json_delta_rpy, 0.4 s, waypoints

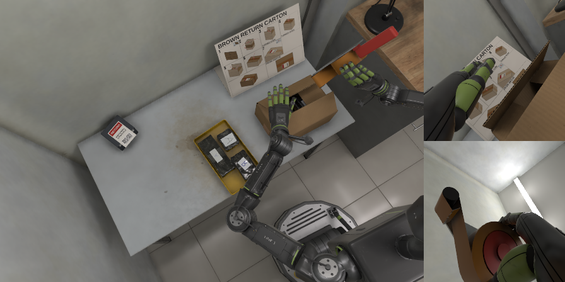R 603 -197 454, 92 20 33, -36 74 56, 96, tips 16 -7 124, 21 110 121, 4 111 122, -12 108 121, -28 107 101. L 608 30 235, 36 -22 -91, -78 46 -42, 29, tips 56 -104 74, 27 -143 97, 4 -153 102, -18 -145 98, -40 -123 85. Base. Camera 259 424 1482, 28 -7 -96, -44 -90 -6

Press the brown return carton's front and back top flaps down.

{"right": {"position": {"x": 2.8, "y": -73.6, "z": -39.7}, "rotation": {"roll": -27.0, "pitch": 3.3, "yaw": -11.3}, "grip": 0.90, "thumb": {"thumb_x": -3.0, "thumb_y": 30.9, "thumb_z": 2.0}, "index": {"index_x": -1.2, "index_y": -13.8, "index_z": 4.1}, "middle": {"middle_x": 0.9, "middle_y": -11.1, "middle_z": 2.0}, "ring": {"ring_x": -0.1, "ring_y": -7.1, "ring_z": 2.1}, "little": {"little_x": 0.0, "little_y": 0.1, "little_z": 0.0}}, "left": {"position": {"x": -1.4, "y": -30.2, "z": -17.6}, "rotation": {"roll": 0.5, "pitch": 0.6, "yaw": 0.0}, "thumb": {"thumb_x": 0.1, "thumb_y": -0.5, "thumb_z": 0.3}, "index": {"index_x": 0.1, "index_y": 0.0, "index_z": 0.0}, "middle": {"middle_x": -0.1, "middle_y": 0.0, "middle_z": 0.1}, "ring": {"ring_x": 0.1, "ring_y": 0.0, "ring_z": 0.0}, "little": {"little_x": 0.4, "little_y": 0.1, "little_z": -0.3}}, "base": {"forward": 0.1, "left": 0.2, "turn_left": 0.0}}
